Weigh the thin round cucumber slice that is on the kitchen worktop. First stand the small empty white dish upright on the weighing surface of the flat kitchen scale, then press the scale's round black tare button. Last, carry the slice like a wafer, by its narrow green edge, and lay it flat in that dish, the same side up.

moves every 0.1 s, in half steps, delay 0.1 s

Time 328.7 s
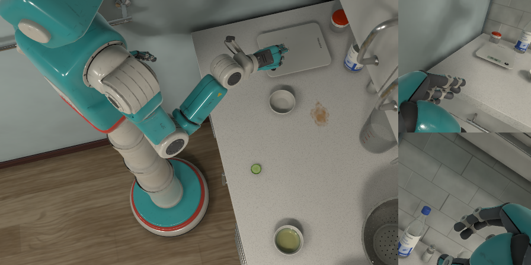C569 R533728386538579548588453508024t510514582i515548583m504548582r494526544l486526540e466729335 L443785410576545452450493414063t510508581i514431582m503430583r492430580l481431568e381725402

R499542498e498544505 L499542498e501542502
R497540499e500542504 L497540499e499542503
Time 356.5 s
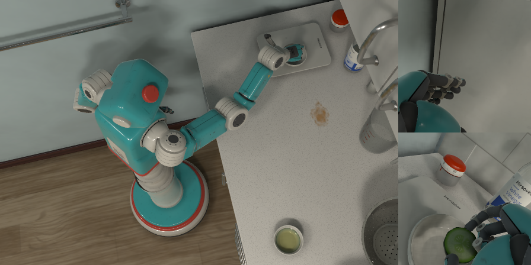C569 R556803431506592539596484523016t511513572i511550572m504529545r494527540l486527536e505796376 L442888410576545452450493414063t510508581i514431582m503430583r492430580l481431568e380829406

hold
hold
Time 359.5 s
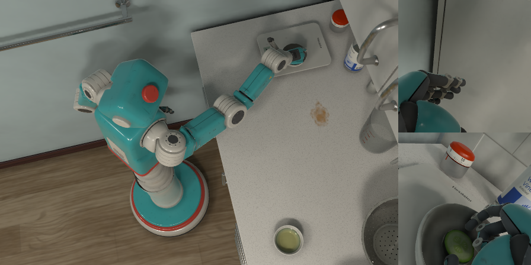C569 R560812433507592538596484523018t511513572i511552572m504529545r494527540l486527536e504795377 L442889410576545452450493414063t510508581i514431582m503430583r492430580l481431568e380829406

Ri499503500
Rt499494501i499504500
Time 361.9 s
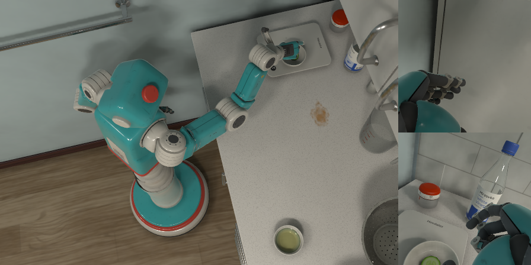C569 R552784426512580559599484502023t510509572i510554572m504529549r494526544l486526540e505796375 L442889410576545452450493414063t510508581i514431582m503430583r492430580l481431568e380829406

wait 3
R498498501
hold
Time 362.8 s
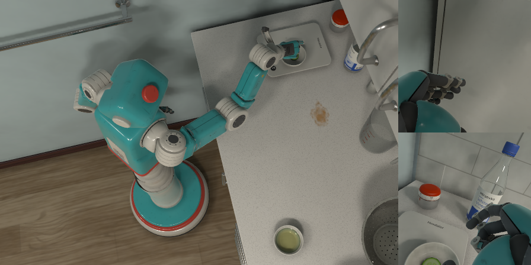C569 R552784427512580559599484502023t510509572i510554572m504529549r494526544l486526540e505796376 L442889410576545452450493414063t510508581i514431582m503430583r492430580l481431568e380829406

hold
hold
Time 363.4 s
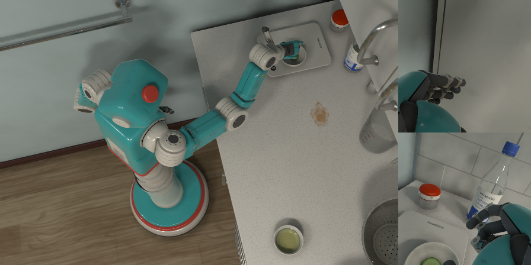C569 R552784427512580559599484502023t510509572i510554572m504529549r494526544l486526540e505796375 L442889410576545452450493414063t510508581i514431582m503430583r492430580l481431568e380829406

done
